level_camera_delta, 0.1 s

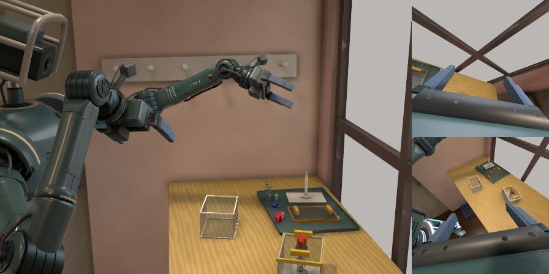R -133 256 989, 36 61 71, 92 -11 -37, 110. L 240 251 1418, 85 35 -39, -14 -57 -81, 110. Base. Camera 684, 0 25 97, 100 2 0

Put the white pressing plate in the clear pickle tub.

R500500500 L496555546514484521500 B500500500
